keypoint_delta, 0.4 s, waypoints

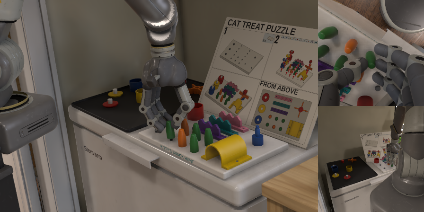R -22 515 1280, 0 100 0, -92 0 40, 12, tips 0 -17 175, 30 14 177, 0 17 178, -30 14 177. Base. Camera 591, -3 35 94, 100 9 0

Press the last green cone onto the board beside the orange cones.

R502510499490499505511499496t500504498i500499499m500492497r500500500 B500500500
